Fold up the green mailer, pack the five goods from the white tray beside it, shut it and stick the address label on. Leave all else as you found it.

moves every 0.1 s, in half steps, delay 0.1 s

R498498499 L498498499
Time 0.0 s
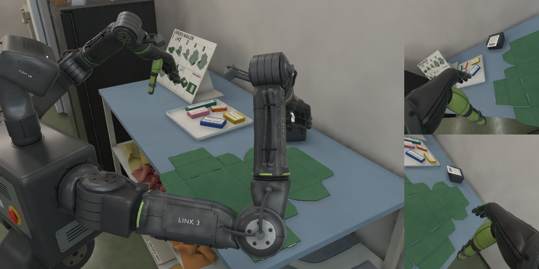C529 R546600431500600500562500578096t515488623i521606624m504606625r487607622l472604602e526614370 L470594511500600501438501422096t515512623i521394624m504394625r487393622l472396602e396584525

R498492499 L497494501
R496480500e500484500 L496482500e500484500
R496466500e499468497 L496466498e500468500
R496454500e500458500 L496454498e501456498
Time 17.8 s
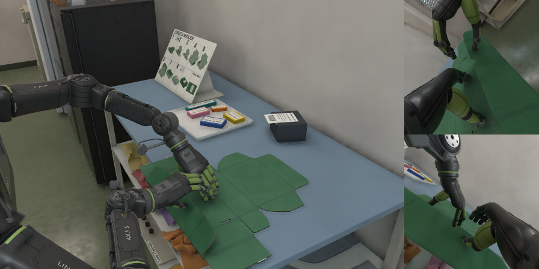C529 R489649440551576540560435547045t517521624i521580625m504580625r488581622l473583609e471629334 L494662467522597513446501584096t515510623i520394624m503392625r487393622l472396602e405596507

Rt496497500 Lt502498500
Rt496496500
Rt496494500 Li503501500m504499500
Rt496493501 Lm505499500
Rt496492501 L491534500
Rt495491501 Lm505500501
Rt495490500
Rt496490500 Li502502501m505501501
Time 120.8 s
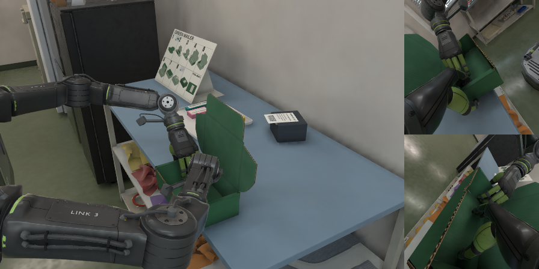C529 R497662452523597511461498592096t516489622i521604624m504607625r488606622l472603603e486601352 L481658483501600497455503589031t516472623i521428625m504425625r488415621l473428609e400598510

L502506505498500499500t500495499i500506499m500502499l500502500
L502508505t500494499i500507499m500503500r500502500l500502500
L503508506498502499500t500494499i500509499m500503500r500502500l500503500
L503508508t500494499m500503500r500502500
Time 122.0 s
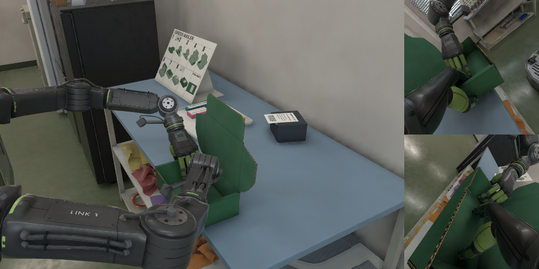C529 R497662452523597511461499592096t516489622i521604624m504607625r488606622l472603603e485601352 L482659484505599489457513589020t516464622i522430625m504429625r488423621l472432610e400601509

Lt501486495i499516496r500503500
Lt501485494r500503500
hold
Ri502487503 Lt501482493i499518495m500507498r500503499l500502499
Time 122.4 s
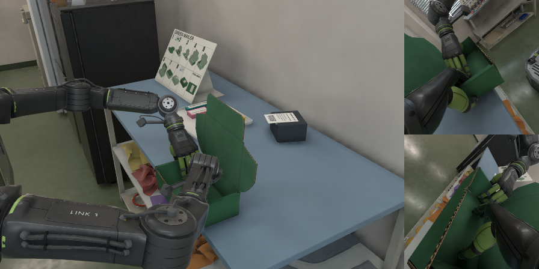C529 R497662452523597511461499592096t516489622i521604624m504607625r488606622l472603603e485601352 L482659484505599489457513589019t516464622i522431625m504430625r488426621l473432610e400601509

Lt501481493i499519495m500508498r500504499
Lt501480492
R502524492 Lt502479491i499520494m500508498
R502500492 Lt502478490m500508498r500502500
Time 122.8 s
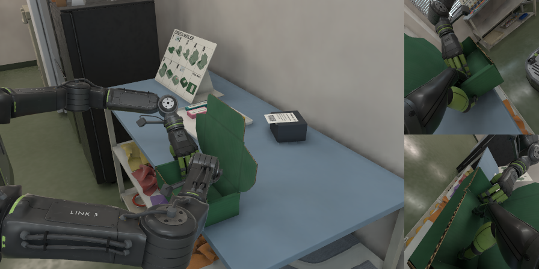C529 R497662451523597511461499592096t516489622i521604624m504607625r488606622l472603603e486601352 L482659484505599489457513589015t516463622i522433625m504432624r488430621l472433609e399601509

R500468491e507470499 Lt502477490i498520494r500502500l500502500
R496428491t500499500e511450492 Lt502476490m500508498r500502500
R487406495498504499500t497515502i499492500m500490500r500491500l500492504e510446489 Lt502475489i498520494r500502500
R478414495503516504500t497517502i498494499m500487500r500489500l500490505e507454486
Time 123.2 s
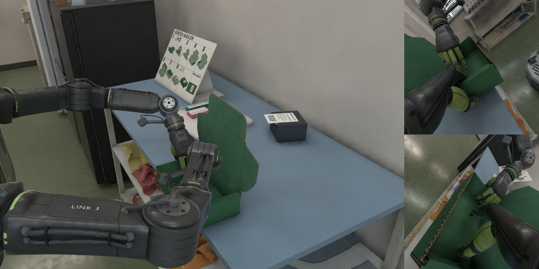C529 R496650450524597508462502593089t517493624i523590627m504605626r488604622l472601604e487592350 L482659485505599489457512589009t516460621i520437625m504435624r488433620l472435609e399601509

R473436500507526508500t498515501i499496498r500489500l500490505 Lt503476488i500519493m500507498r500502500l501502500
R473458500511532510500t499509500i499496499m499488500r500489500l500489503 Lt503480490i500519493m500507498r500502500
R474474502511534510500t500507499i500492499m499488500r500489500l500489501
R477484501509534509500t500508500i500489500m500488500r500489500l500487500
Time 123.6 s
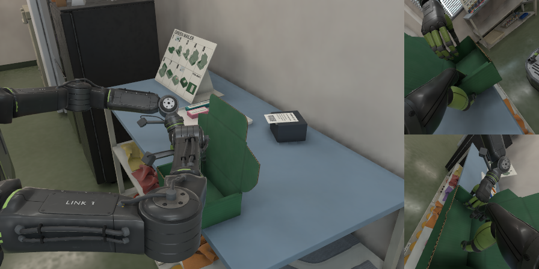C529 R491640450519598510483494598060t515511625i521583626m504588626r488589622l473585609e488588346 L482659485505599489457512589003t516457621i521439625m504438624r488435620l473436609e399601509

R476490503509534509500t500509500i500489500m500488500r500489500l500489500 Lt503479490r500502500l499501500
R474492502511534510500t500508500i500495500m500488500r500488500l500495500
R474490502511534510500t500501500m500499500r500490500l500497500
R477490501511534510500t501512497i500492498m500497499 Lt503479489r500502500l500502500
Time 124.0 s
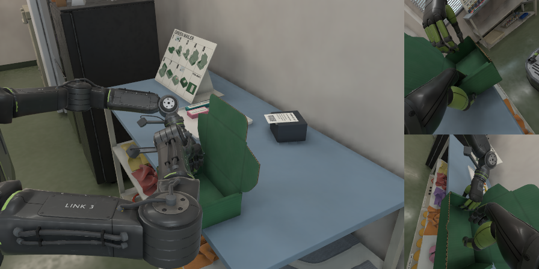C529 R486638451515598512506487599040t515519625i521573626m504575626r488576622l473576609e488589345 L482659485505599489457512589003t516457621i521439625m504438624r488436621l472436609e399601509

R476492503512534508500t500501500i500498500m500499500e498518504
R476492503512534508500t500511498i500494499m500494499e498516508
R475492505511534510500t499498501i500502501m501500500
R474492507509534509500t500497500i500503500m500498500 Lr500503499l500502500
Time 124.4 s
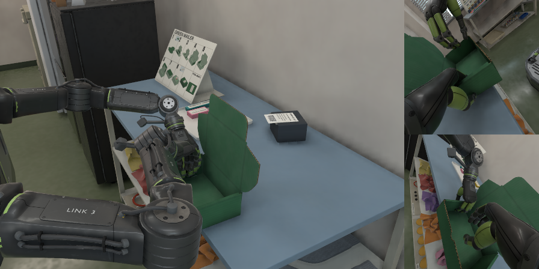C529 R480637452512598517535480592029t515527623i521568625m504573625r488572622l473575609e487594346 L482659485505599489457512589003t516457621i521439625m504438624r488437621l472436609e399601509

R473494509510534507500
R472496510511534506500i500502500
R472500515512534504500 Ll501503499
R470502523513534500500
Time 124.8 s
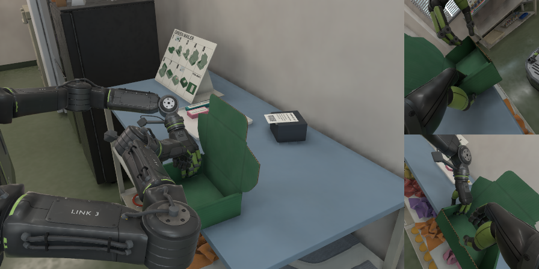C529 R475636454512597521555476580036t515521624i521572625m504572625r488572622l473575609e486598351 L482659485505599489457512589003t516457621i521439625m504438624r488437621l472436609e399601509

R468508531514534498500
R465514538513532496500
R464518544514532494500e468536585
R463520550514532491500e459534592
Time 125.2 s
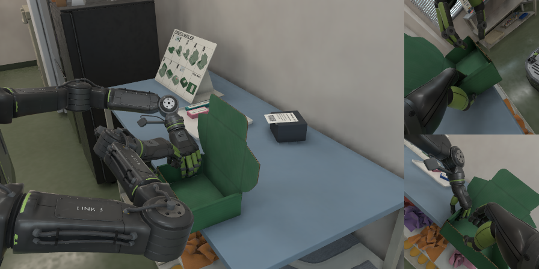C529 R469638462519594528572467561036t515521624i521572625m504572625r488572622l473575609e482606364 L482659485505599489457512589003t516457621i521439625m504438624r488437621l472437609e399601509

R468522549512528490500e457530584
R480524544508518493500e464522560 Lt502479490m500507497l500502500
R494522533504508497500
R499512515503502499500
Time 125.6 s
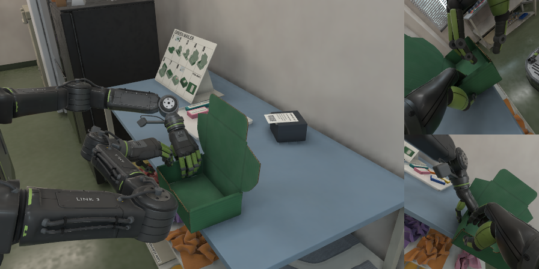C529 R464643473529591531580460545036t515521624i521572625m504572625r488572622l473575609e473613382 L482659485505599489457512589003t516457621i521439625m504438624r488437621l472437609e399601509

hold
hold
R501498498500500500500
R503498499 Lt502485493i499516494m501505498r500501500
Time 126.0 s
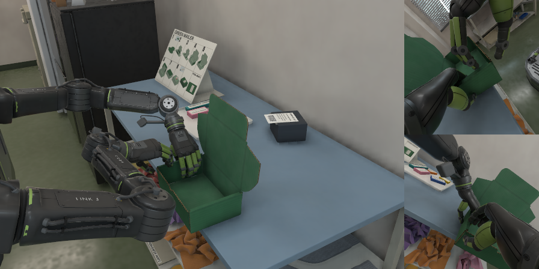C529 R464644473529590531580459544036t515521624i521572625m504572625r488572622l473575609e473613382 L482659485505599489457512589003t516457621i521439625m504438624r488438621l472437609e399601509

R509500500 Lt501491497i499513496m501503499
R514504498 Lt500495499i499510497m500502499r500500501
R517506498500498500500 Lt500497499i500509497
R514506498 Lt500498500i500507498m500501500l500501500
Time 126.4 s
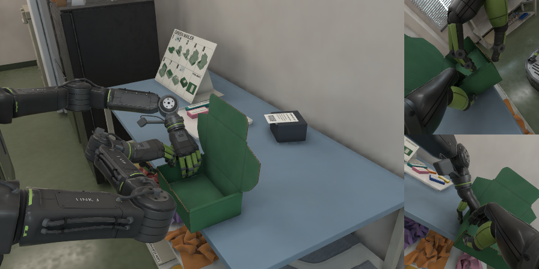C529 R466645474529591531580459544036t515521624i521572625m504572625r488572622l473575609e473613382 L482659485505599489457512589005t515459622i520439625m504438624r488437621l472437609e399601509

R512510499 Lt500498499i500506498m501500500r500501500
R507516499t499502500 Lt500497499m500501500
R504520497t499501500r500499500l500498500 Lr500501500
R504526497t499506500i500498500m500499500r500495500l500494500 Lr500501500
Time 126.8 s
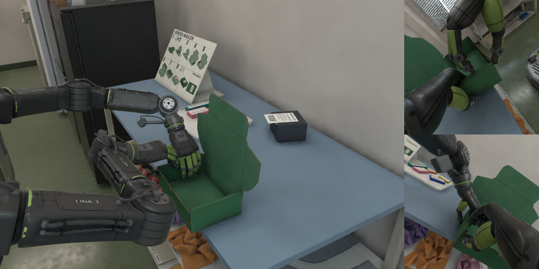C529 R467646474529590533579458545039t516518624i521573625m504572625r488572622l473575609e473614380 L482659485506599489456512589006t515460622i521440625m504439624r488438622l472438609e399601509

R504528497t500510499i500495500m500498500 Lt501497500i500505499
R505530498t500512498 Ll501501500
Rm500498499 Lr500501500
Rr500499500 Lt502496499
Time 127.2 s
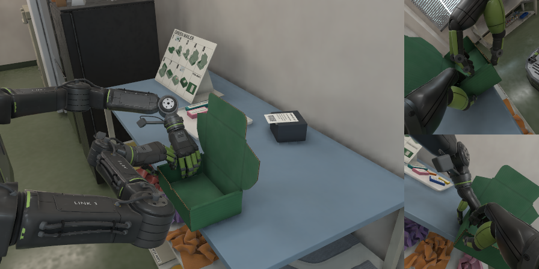C529 R467646474530589534578457544035t516522624i521574625m504570625r488568622l473569609e473615380 L482659484506599489456512589006t514461623i521440625m504439624r488439622l473438609e400602509

Rt500505500i500495500m500500499
Rm500501501 Lr500502499l500501500
Rm500501501 Ll499501500
Rt500504500
R508518497t500501500i500497500m500501500 Lt503490496i500508498m500502500r500501500
R508494497e505486503 Lt504480492i500513496m500504499r500502500l500502500
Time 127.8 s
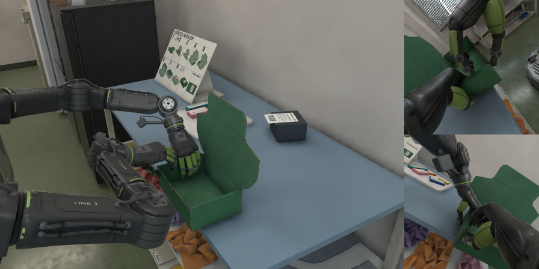C529 R467646474530589534578456544035t516522625i521574625m504570625r488567622l473569609e473615380 L482659484505599489457512589006t515461623i521440625m504439624r488440621l472439610e400602509

R514474487493496505500t499500499i500498500m500502500r500501500l500501500e517476489 Lt504476489i499516494m501506498r500503499
R527464460488486505500t499496500i500505501m500507501r499508500l499508502e536466451 Lt504476489l500503499
R538464432485478508500t499489500i500513501m500513501r500516500l500515501e548460417 Li499517494m500506498r500504499l501503499
R543466421485472508500t499487500i500515500m500515500l501516500e547454400 Li500517493r500503499
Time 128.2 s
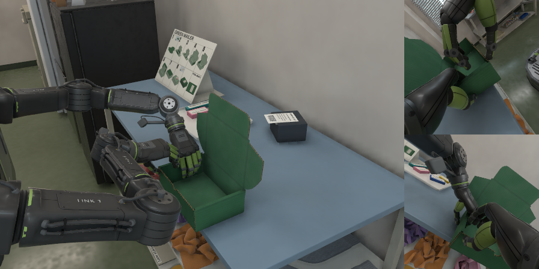C529 R471642469525592529577462552042t515518624i521575626m504575626r487571622l472574610e480609371 L482660485505599489457512589004t516459623i520440625m505440624r487440621l472440609e399601509

R543468421483472507500t500489500r500513500e539450399
R542470423483472507500r500508500e527452399 Li499517493l500501500
R541470425484472510500l499503499e519450397
R541472425484472510500l499503499e510448406
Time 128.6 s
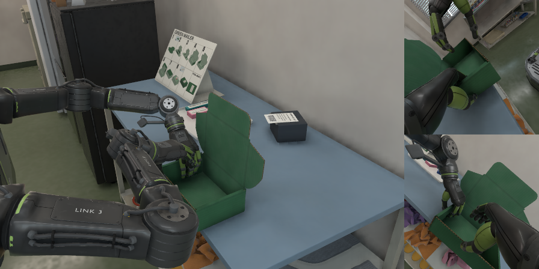C529 R479637454517596523567472569066t515506625i521587625m504588625r488586622l473588610e485601354 L482660485505599489457512589003t516459623i521441625m504441624r487441621l473441609e399601509

R543470425483472507500
R541470425483472507500
R538472432486476506500
R530478446488480505500
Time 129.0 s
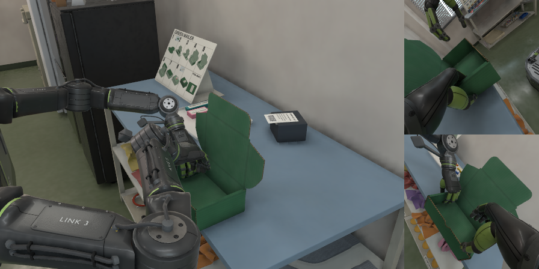C529 R489631438508599513552485584068t515505625i521588625m504588625r488588622l472590609e486590335 L482660485505599489457512589003t516459623i521441625m504441624r487441621l472441609e399601509

R521486464491486504500
R508492484
Lt502476488r500501500
hold
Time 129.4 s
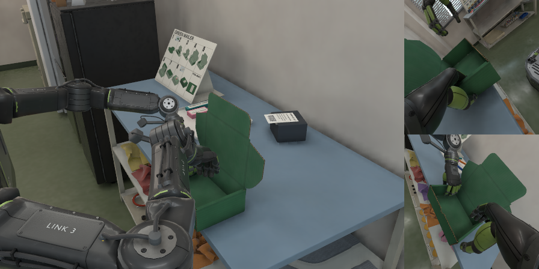C529 R493628429504600507543492590068t515505625i521588625m504588625r488588622l472590609e485586327 L482660485505599489457512589003t516459623i521441625m504441624r487441621l472441609e399601509

hold
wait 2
R497500496
hold
hold
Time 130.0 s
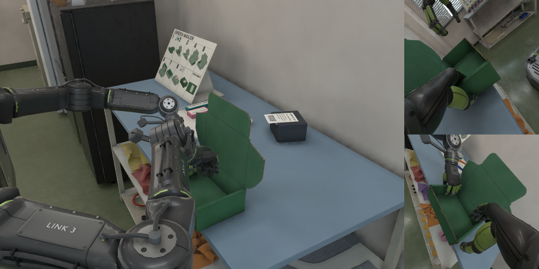C529 R493628429504600507543492590068t515505625i521588625m504588625r488588622l472590609e485586327 L482660485505599489457512589003t516459623i521440625m504441624r487441621l472441609e399601509

R498500499
hold
hold
B506502499
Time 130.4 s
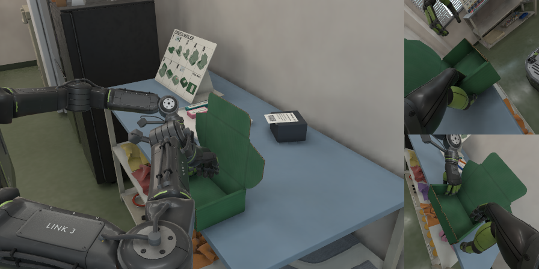C529 R493629429504600507543492590068t515505625i521588625m504588625r488588622l472590609e485587327 L482660485505599489457512589003t516459623i521440625m504441624r487441621l472441609e399601509

B517506498
B530510497
B541513496
B547515494
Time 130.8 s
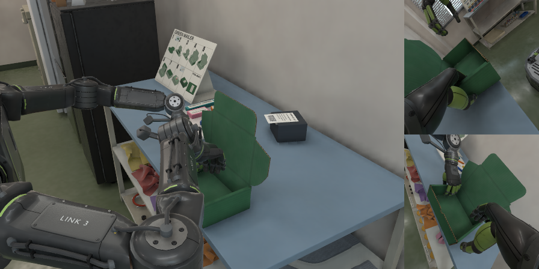C529 R499628434504600507544492589068t515505625i521588625m504588625r488588622l472590609e489587331 L488659490505599489457512590003t516459623i521440625m504440624r487441622l472441609e405602514

B548516494
B544515495
B537512496
B525508497
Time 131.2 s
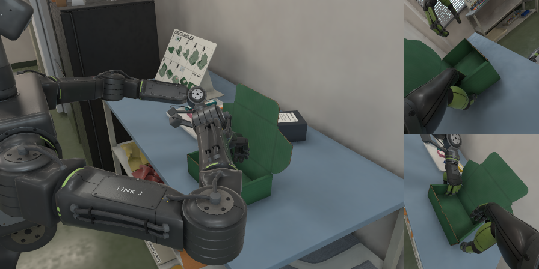C529 R515629448504600507545492589068t515505625i521588625m504588625r488588622l472590609e503587344 L506660504505599488459512590003t516459623i521440625m504440624r487441622l472441609e421601529

B511504498
hold
hold
hold
